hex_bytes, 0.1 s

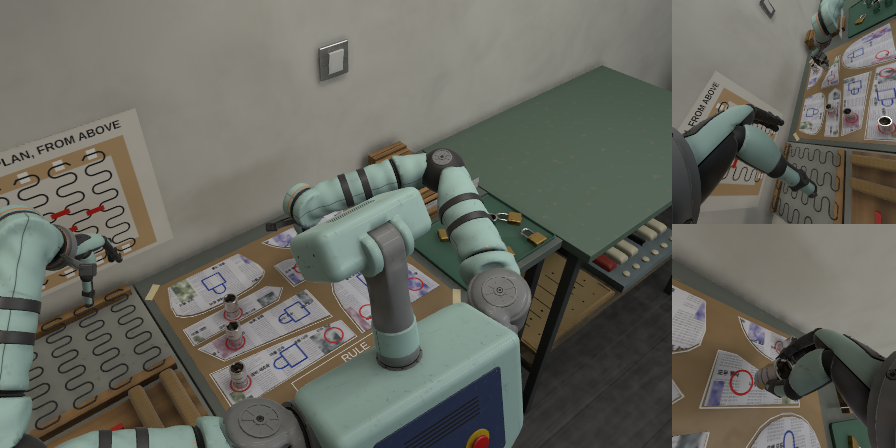R -106 902 999, 1 100 0, -10 0 99, 26, tips 12 20 105, 18 58 106, 3 59 105. L -401 659 642, 0 100 0, -13 0 -99, 81, tips 13 10 103, 18 -89 104, 3 -90 105. Base. Camera 1800, -2 65 76, 100 3 0

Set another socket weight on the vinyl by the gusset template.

8227F78AE8048007F5DD28008008008008008008008008008047FF7FE800800800000800800800800800800800800800800800800
